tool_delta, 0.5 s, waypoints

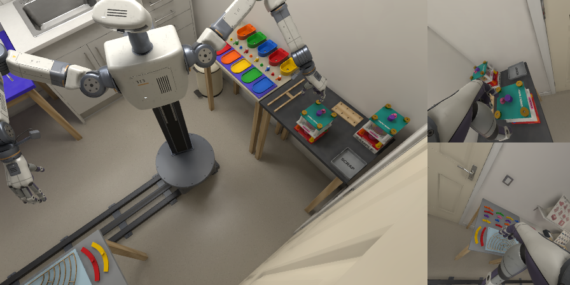R -673 872 312, 0 100 0, 30 0 -95, 96, tips 15 -12 123, 21 106 124, 4 106 125, -13 107 122, -28 104 102. L 406 1023 772, 1 100 -2, -86 2 51, 47, tips 15 -4 124, 15 -89 126, 6 -44 75, -10 -40 66, -22 -39 59. Base. Camera 1276, -5 88 47, 100 6 0

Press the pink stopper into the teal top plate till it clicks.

done
